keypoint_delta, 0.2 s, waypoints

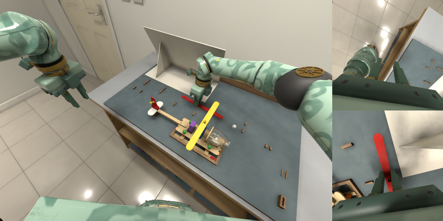R 160 485 434, 1 100 -6, 66 4 75, 19. L -303 328 307, 0 100 0, 38 0 92, 33. Base. Camera 514, 0 78 62, 100 0 0

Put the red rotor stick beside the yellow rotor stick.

R500498500512501515488500486 L500500500
